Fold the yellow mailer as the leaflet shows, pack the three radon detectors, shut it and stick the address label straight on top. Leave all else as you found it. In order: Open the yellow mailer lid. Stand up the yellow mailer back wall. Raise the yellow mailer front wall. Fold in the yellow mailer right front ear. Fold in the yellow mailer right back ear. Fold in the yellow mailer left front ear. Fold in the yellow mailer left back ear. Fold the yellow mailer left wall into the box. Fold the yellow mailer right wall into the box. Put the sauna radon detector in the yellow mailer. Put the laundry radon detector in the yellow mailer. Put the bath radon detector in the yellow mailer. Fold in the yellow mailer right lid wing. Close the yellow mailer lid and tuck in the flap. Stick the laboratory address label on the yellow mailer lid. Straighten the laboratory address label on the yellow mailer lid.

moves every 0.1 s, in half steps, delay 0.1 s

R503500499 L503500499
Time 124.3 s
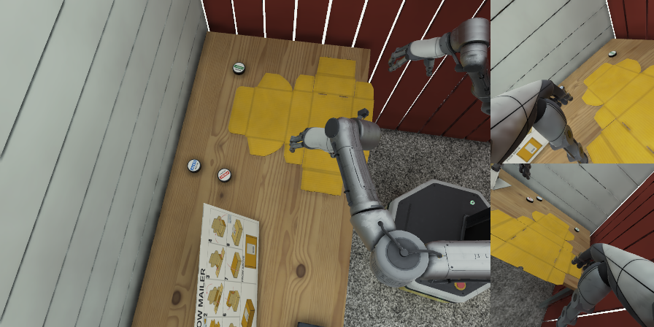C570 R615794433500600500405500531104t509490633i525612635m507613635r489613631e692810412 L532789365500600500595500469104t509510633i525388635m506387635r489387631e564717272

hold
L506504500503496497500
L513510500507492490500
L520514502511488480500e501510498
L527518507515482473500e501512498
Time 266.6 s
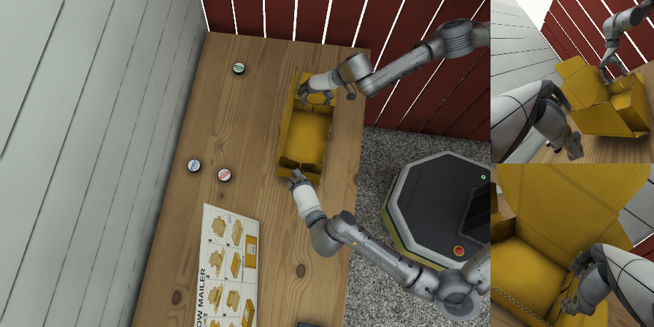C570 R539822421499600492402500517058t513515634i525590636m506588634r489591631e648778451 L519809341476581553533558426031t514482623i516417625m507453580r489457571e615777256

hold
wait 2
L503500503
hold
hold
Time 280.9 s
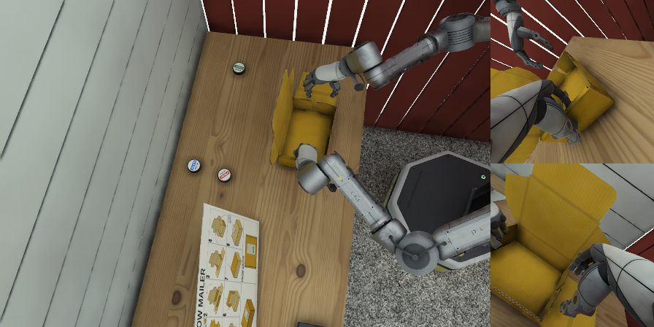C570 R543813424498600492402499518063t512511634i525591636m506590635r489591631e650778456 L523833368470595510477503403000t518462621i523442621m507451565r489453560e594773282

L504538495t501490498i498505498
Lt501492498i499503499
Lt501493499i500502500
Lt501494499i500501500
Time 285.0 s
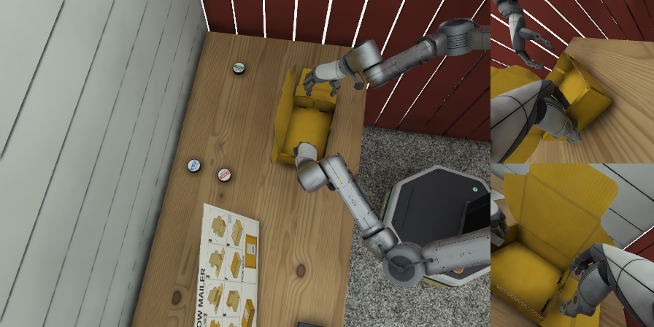C570 R543813425497600492402499518063t512511634i525591636m506590635r489591631e651782455 L523832369470595511476503403000t518460622i519438624m507452571r489455566e587778275

Lt500499500
Li501504498
Lt500498499
Lt500498499
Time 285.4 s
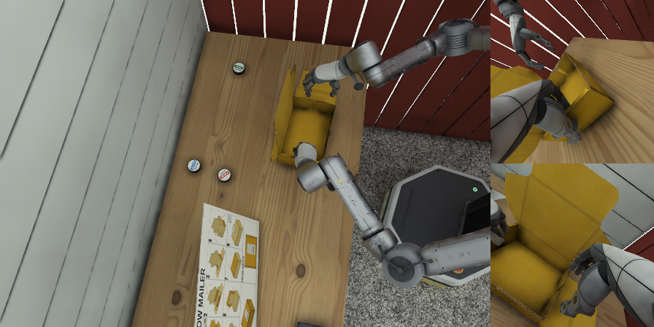C570 R543813425497600492402499518063t512511634i525591636m506590635r489591631e651782455 L523832369470595511476503403000t518461622i519438624m507453572r489455566e587778275

Lt500498499
L502504501498502499500t500494498i501508497m500500502
L501508503494504500500t501488495i503514493m500500501r500500499
R502498492500498500500 L506512496494502500500t502482492i504519489m500499499r500500498
R505494477500496500500 L514512475496498501500t501482492m500499498r500499497
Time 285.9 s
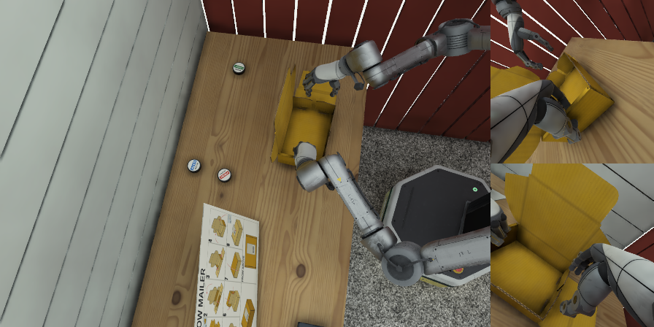C570 R543813425497600492402499518063t512511634i525591636m506590635r489591631e651782455 L523832369470595509475501403000t518460622i521440623m507452571r489455565e586777276

R509492465500494500500 L524512459498494499500t501482493m500499498r500499497
R514490463500494500500 L527512456t502482493r500499497
R517490466500496500500 L525510460500496500500t502482493m500500499
R516492469500496500500 L526510464498496499500t502482493m500500499
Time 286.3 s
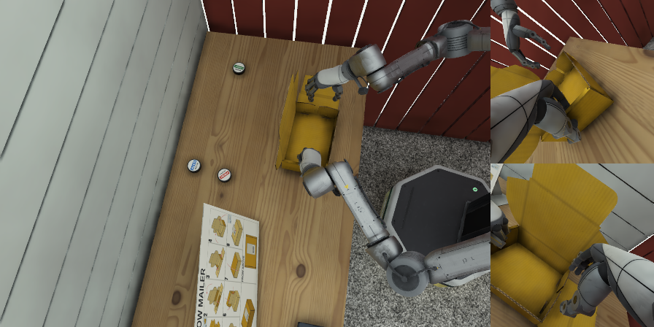C570 R546811418498600492401499514063t512511634i525591636m506590635r489591631e651783453 L528832361469595507478500402000t518460622i519440623m507451569r489454561e590779267

R516492469500496500500 L526510464499496497500t501482493
R516492469500496500500 L526510464501496498500t501482493
R515490471500496500500 L524510466500496500500t501482493
R514490477 L519510473t501482493
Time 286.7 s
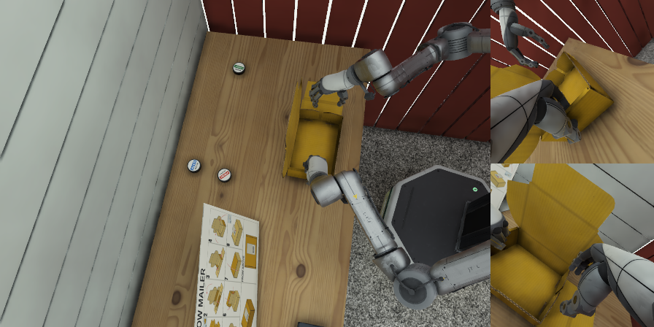C570 R549809412498600492401498511063t512511634i525591636m506590635r489591631e651784452 L532832355469595506481501402000t518460622i519440623m507451568r489454561e594780259

R509492486 L512510481t501482493
Lt501482493
Lt501482493
Lt501482493
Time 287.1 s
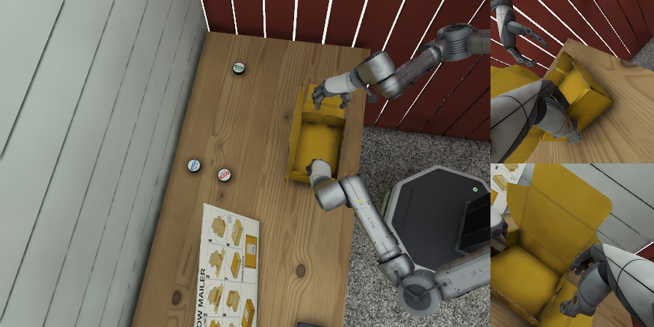C570 R550808410498600492401499511063t512511634i525591636m506590635r489591631e651784452 L534832353469595506481500402000t518460622i519440623m507451568r489454561e595780257

L503510497t501482493
Lt501482493
Lt501483494i503516491
Lt500487496i502513494
L503510499t500491497i501510495
L503508499t500497499i500504498
L502508501500502500500t500500499i500501500
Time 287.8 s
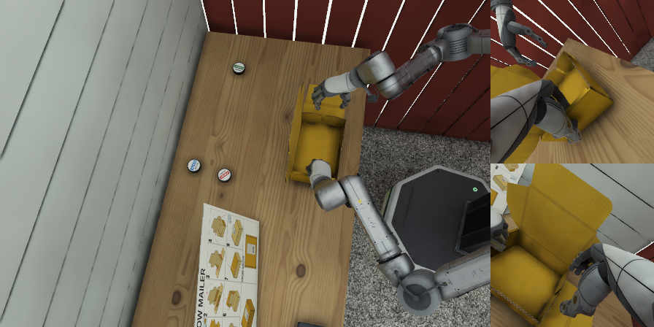C570 R550808410498600492401499511063t512511634i525591636m506590635r489591631e651784452 L534832353470595506481500402000t518460622i519440623m507451568r489454561e595780257

L502506501t500501500i500499500
L500504500500502500500
L500500500
L499494502500502500500t500501500i500499500
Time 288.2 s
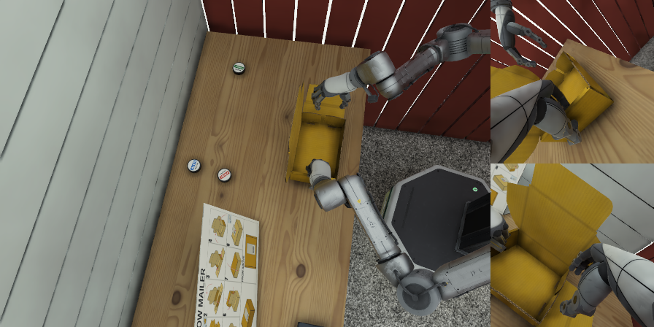C570 R550808410498600492401499511063t512511634i525591636m506590635r489591631e651784452 L534833353470595506480500402001t518462622i519438623m507451567r489454561e595780258

L499480502t499505500i499494500m500501502r500500501
L502464501t499503500i499496500m500501505r500501504
L502454501t499504500i499495500m500501506r500502505
L502454501m500500506r500501505
